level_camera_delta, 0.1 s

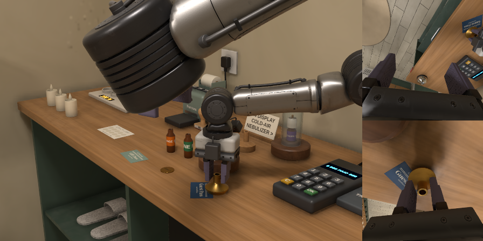R 79 478 1034, 0 100 0, 93 0 -36, 28. L -31 234 820, 0 100 0, 55 0 84, 94. Base. Camera 1420, 0 31 95, 100 1 0

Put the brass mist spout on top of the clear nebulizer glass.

R500502500500500500500 B500500500
